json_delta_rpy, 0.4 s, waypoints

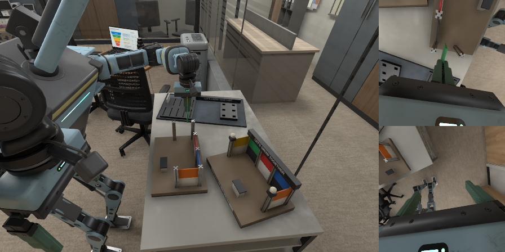R 378 -353 394, 0 1 -100, 0 -100 -1, 110. L 507 225 202, -1 -1 -100, -99 -14 1, 3. Base. Camera 577 -501 699, -6 77 -63, 100 9 1

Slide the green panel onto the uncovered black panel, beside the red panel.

{"right": {"position": {"x": -0.1, "y": -0.1, "z": 0.2}, "rotation": {"roll": 0.1, "pitch": 0.0, "yaw": 0.0}}, "left": {"position": {"x": 33.3, "y": -46.0, "z": -0.9}, "rotation": {"roll": 0.0, "pitch": -0.4, "yaw": 1.7}, "grip": 0.00}}
